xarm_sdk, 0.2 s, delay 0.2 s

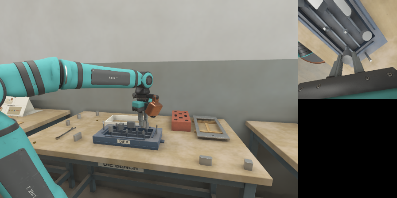R 421 -171 124, 0 0 -100, 90 -44 0, 25. Camera -264 -402 408, 94 27 -21, 28 -96 -1
arm.set_servo_cartesian([420.9, -171.5, 123.7, 180.0, -0.2, 63.9])
arm.set_gripper_position(195)

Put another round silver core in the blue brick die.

arm.set_servo_cartesian([421.1, -170.6, 115.7, 180.0, -0.3, 63.9])
arm.set_gripper_position(1)
